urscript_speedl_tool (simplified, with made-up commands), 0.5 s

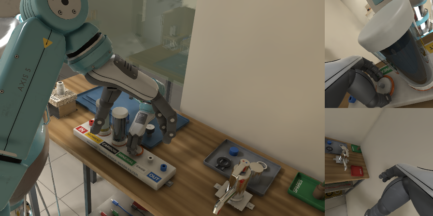R -21 305 404, 0 100 0, 100 0 3, 96, tips 15 -12 123, 21 106 124, 4 106 125. L -24 717 851, 1 100 -1, 31 1 95, 43, tips 15 -18 124, 23 -76 125, 6 -75 125. Base. Camera 771, 5 53 84, 99 -10 0

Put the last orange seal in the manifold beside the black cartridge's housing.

right: speedl(in_tool([0.000, 0.000, 0.000, 0.00, 0.00, 0.00]), a=5)
right: rq_move(0)
right: set_thumb([0.000, 0.000, 0.000])
right: set_index([0.000, 0.000, 0.000])
right: set_middle([0.000, 0.000, 0.000])
left: speedl(in_tool([0.001, 0.000, 0.020, 0.00, 0.00, 0.00]), a=5)
left: rq_move(140)
left: set_thumb([0.000, 0.000, 0.000])
left: set_index([0.002, 0.000, 0.000])
left: set_middle([0.000, 0.000, 0.000])
set_base([0.000, 0.000, 0.000])
